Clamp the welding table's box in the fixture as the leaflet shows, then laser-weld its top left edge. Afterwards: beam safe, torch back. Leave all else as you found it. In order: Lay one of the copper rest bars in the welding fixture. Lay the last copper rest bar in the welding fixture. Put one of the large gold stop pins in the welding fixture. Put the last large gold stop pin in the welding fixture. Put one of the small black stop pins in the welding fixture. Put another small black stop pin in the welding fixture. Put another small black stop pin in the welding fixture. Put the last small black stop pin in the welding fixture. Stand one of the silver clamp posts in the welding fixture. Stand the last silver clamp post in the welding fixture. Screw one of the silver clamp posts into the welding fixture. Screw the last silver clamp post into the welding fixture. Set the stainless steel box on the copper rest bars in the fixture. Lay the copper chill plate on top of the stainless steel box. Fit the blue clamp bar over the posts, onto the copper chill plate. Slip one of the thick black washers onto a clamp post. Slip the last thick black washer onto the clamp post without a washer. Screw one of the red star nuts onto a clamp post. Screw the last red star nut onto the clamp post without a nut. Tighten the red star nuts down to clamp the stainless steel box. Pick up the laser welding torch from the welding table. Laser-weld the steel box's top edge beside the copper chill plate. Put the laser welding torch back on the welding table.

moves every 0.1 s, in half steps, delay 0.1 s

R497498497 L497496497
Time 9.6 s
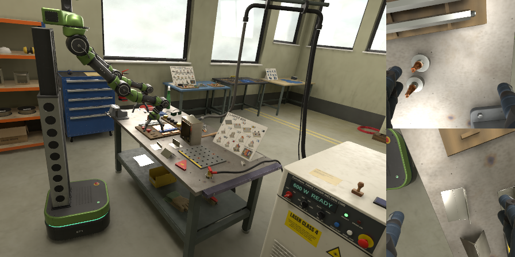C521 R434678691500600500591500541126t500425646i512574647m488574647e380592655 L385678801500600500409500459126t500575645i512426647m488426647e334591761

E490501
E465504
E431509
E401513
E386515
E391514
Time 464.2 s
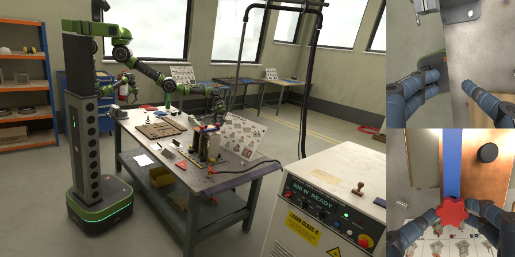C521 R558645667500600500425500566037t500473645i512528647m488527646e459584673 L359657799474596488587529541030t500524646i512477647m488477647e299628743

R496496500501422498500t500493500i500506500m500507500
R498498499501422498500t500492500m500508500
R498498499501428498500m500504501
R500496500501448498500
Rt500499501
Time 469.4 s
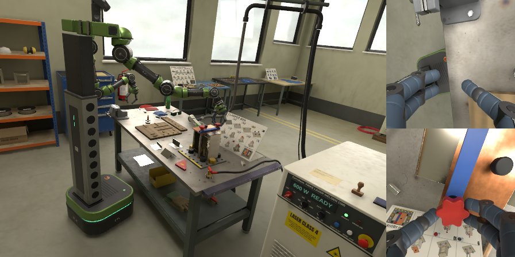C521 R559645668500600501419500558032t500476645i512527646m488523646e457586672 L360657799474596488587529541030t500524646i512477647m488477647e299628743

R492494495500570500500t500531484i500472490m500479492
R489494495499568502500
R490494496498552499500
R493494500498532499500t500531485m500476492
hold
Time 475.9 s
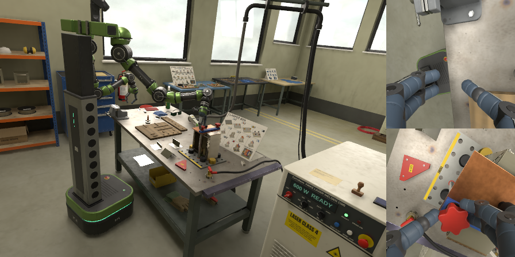C521 R526645645499600500532500595030t500478644i512520646m488529646e446600665 L359657799474596488587529541030t500524646i512477647m488477647e299628743

hold
Rt500522491i500487495m500477493 Lt500504500i500496500m500496500
Rt500508498i500495499m500492499 Lt500512500i500488500m500488500
R509496496t500499500i500501500m500501500 Lt500520500i500480500m500480500
R509496496t500498500i500502500m500502500 Lt500525500i500475500m500475500
Rt500498500i500504500m500503500 Lt500523500i500477500m500476500
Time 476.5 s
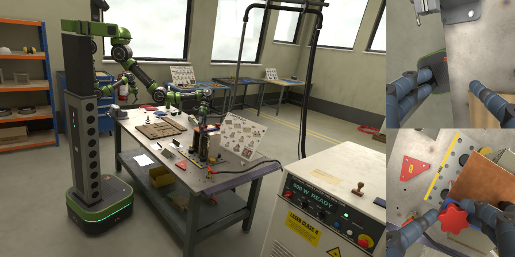C521 R526645645499600500534500594034t500475644i512521646m488531646e447600665 L359657799474596488587529541067t500543646i512458647m488459647e299628743

Rt500497500i500505500m500504500 Lt500515499
Rt500490501i500515500m500508500
Rt500488501i500514500m500505500 Li500497499
Rt500492501i500511500m500501500 Lt500501500
Ri500503500m500498500
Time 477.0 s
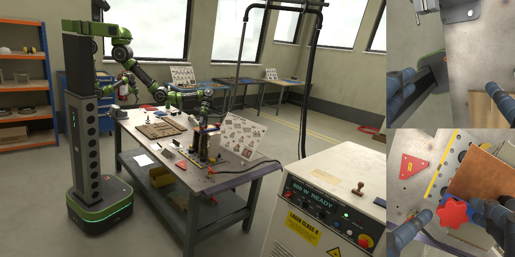C521 R528645644500600500535500594056t500464645i512537646m488537646e447599665 L360657798474596488587529541098t500558645i512443647m488443647e299628743

Ri500499500
hold
R497494501 L491498504500498500500
R497472501500498500500i500499500 L460488522501492498500
R496448500499496497500 L420476544502484497500
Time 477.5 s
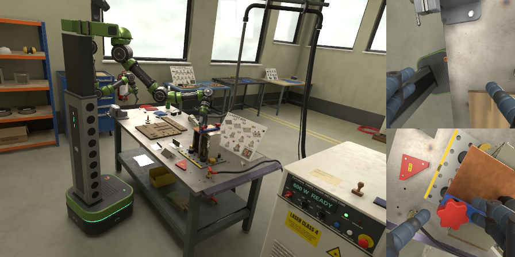C521 R527644644500600500535500594056t500463645i512536646m488536646e447599665 L358657799474596487586529542098t500558645i512443646m488443647e298628743

R487444506493484489500 L382466561505476496500
R471454512486470477500 L360460566505472496500
R440462524472460466500 L349456561506472499500
R413456533463460458500 L345456556506474499500
R390444540458470455500 L346454550506476501500
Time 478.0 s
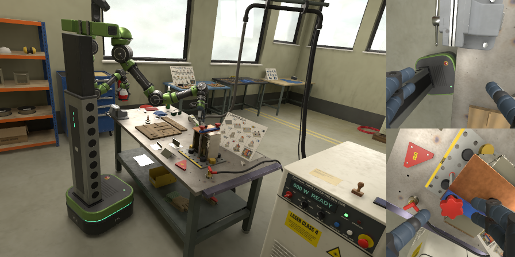C521 R521634647518598489517508598056t500463645i512536646m488536646e432612669 L331649812480597486578525558098t500558645i512443646m488443647e293629741

R376434543458482455500 L345452547508478503500
R371428544462494455500 L345452544508478505500
R372430547467504458500 L344452542508480505500
R373430548472508459500 L344452542508480505500
R374432551475506461500 L344452542508482505500
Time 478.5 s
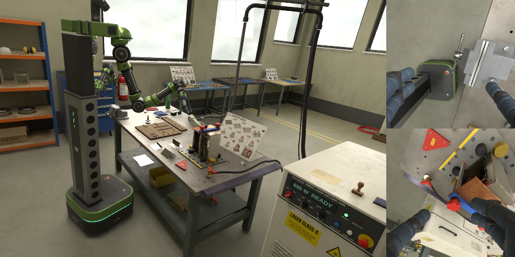C521 R496620656548581466517529594056t500463645i512536646m488536646e401626674 L299639822481597488567522571098t500558645i512443646m488443647e292628744

R373432548477498465500 L344452542507482507500
R375430545477490469500 L344454542507482507500
R383432536478482475500 L344454542507482507500
R397436525479480480500 L346454543507480507500
R432456511487484487500 L346454543509478508500
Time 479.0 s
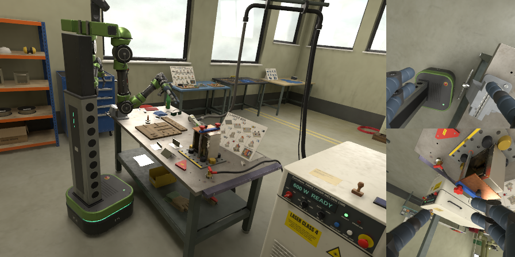C521 R471605665567562459518540590056t500463645i512536646m488536646e378629668 L266630831479597491556520580098t500558645i512443646m488443647e286626757

R465476504 L346454543509476508500
L345454540509474508500
L347454541509472508500
L345454540510470506500
L344454539511466505500
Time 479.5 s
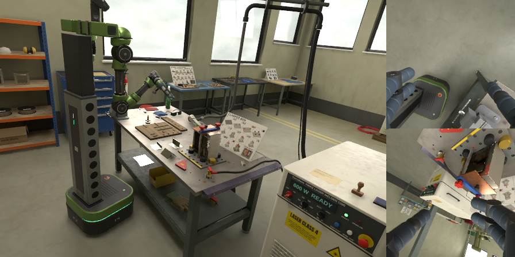C521 R467602666570559460516542589056t500463645i512536646m488536646e374629665 L234621840476597492539517591098t500558645i512443646m488443647e272620771

L343454536512462503500
L343454536514458504500
L345454537515456502500
L345452537517452503500
L346452536520450503500
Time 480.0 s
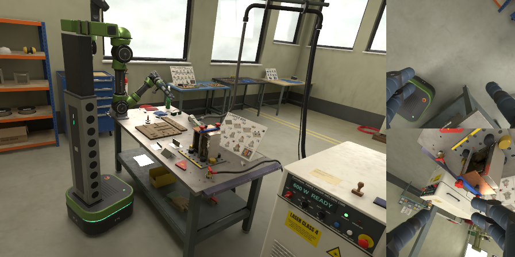C521 R467602666570559460516542589056t500463645i512536646m488536646e374629665 L201612848478597494510509599098t500558645i512443646m488443647e255609781

L346454536521446504500
L346454536526444504500
L346454536527442505500
L344454534530440505500
L347454534532440506500
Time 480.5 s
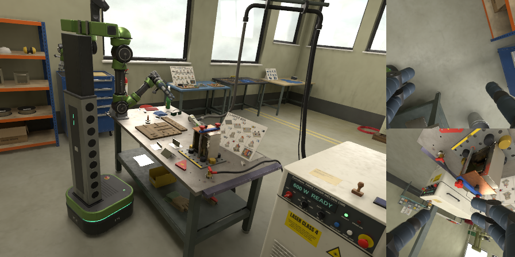C521 R467602666570559460516542589056t500463645i512536646m488536646e374629665 L169603856478597501470492595098t500558645i512443646m488443647e239595787

L356456530533444507500
L374458525531452507500
L415470515524468508500
hold
L489492503
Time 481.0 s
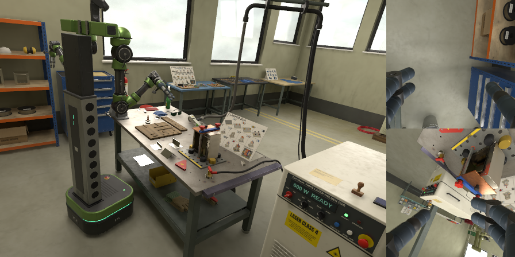C521 R466602666570559460516542589056t500463645i512536646m488536646e374629665 L145596860473596511443475579098t500558645i512443646m488443647e230583789

hold
hold
hold
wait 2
R503504495
hold
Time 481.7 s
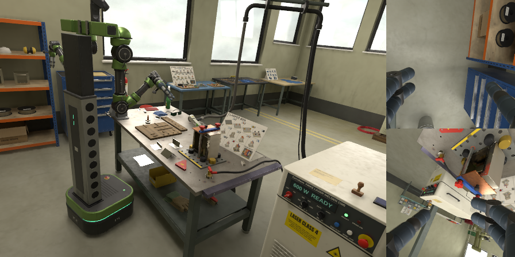C521 R467602666570559460516542589056t500463645i512536646m488536646e374629665 L145596861472595511443474578098t500558645i512443646m488443647e230583789

hold
hold
hold
B500500498
B500499492
B499497481
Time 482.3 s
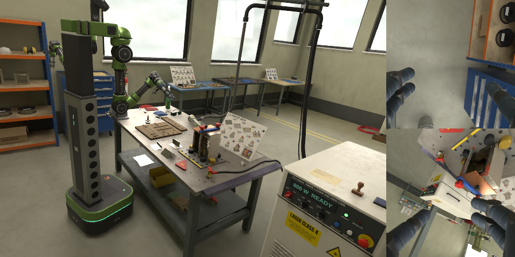C521 R467602666570559460516542589056t500463645i512536646m488536646e374629665 L146596862472595511444474578098t500558645i512443646m488443647e231583790

B498495468
B498494456
B497493446
B497491437
B496490430
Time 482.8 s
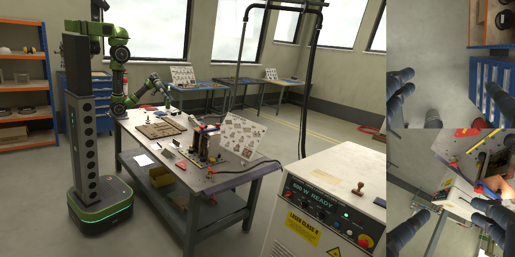C521 R464603643563559450529542586056t500463645i512536646m488536646e371629654 L174596882474595515455474586098t500558645i512443646m488443647e251583800

B496490424
B495490420
B496489417
B496489417
B496489419
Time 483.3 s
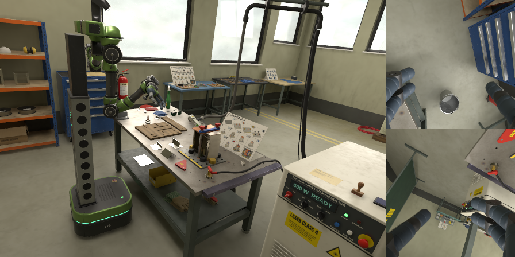C521 R449602600547559435551542575056t500463645i512536646m488536646e363629636 L236596911479595522481474595098t500558645i512443646m488443647e288583811

B495489423
B496490428
B497491435
B497492443
B497494453
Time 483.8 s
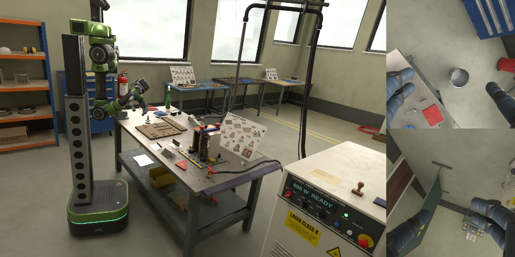C521 R425603566529559425569542559056t500463645i512536646m488536646e352629623 L299596920485595527505474596098t500558645i512443646m488443647e322583810

B498496464
B499497477
B500498489
B501499493
B502499486
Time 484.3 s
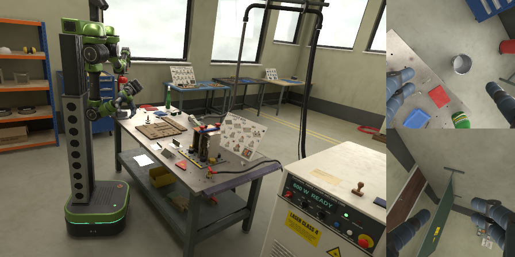C521 R414602555522559422574542553056t500463645i512536646m488536646e348629620 L322596920488595528515474595098t500558645i512443646m488443647e333583809

B503499474
B504498462
B505497452
B507496442
B508496433
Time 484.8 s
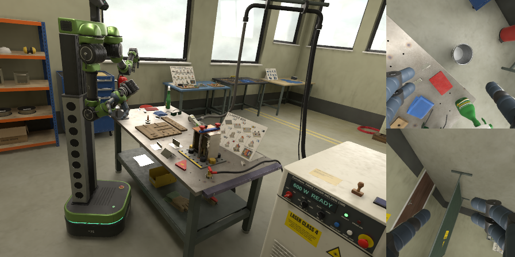C521 R401602544512559420580542543056t500463645i512536646m488536646e342629616 L355596918492595529526474593098t500558645i512443646m488443647e355583805

B508495426
B508494422
B509494419
L496496498 B509495417
B509495417
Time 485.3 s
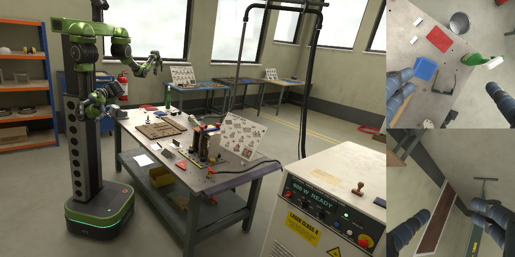C521 R369602526490559420589542520056t500463645i512536646m488536646e331629611 L425596898499595530550474583098t500558645i512443646m488443647e395583790

B509495419
B509495424
B508496430
B507496438
B506496447
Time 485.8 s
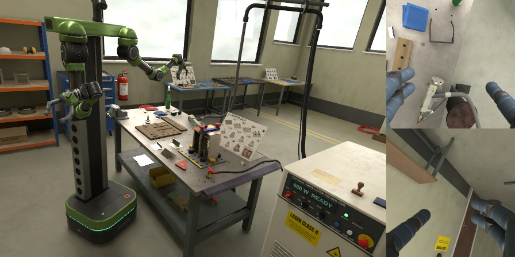C521 R333603517469559426591542496056t500463645i512536646m488536646e320629610 L487596861507595530571474566098t500558645i512443646m488443647e428583766

B505497458
B503498470
B502499481
hold
hold
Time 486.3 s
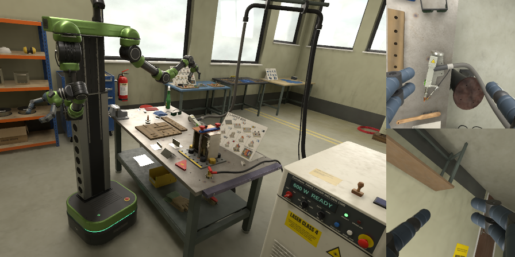C521 R317602517460559430590542485056t500463645i512536646m488536646e315629610 L510596840511595528578474557098t500558645i512443646m488443647e439583754

hold
hold
hold
hold
R497504498 L497500498
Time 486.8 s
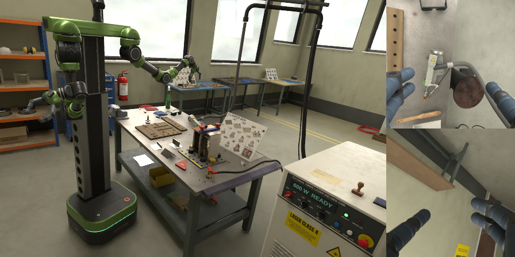C521 R317602517460559430590542485056t500463645i512536646m488536646e316629610 L510596840511595528578474557098t500558645i512443646m488443647e439583754

R497508501e500508500 L497506501e500506500
R497518501e500518500 L497516501e500516500
R497528501e501530498 L497526501e502528501
R498538499e501540498 L496534500e500538500
R497546498e500548500 L497544498e500546500
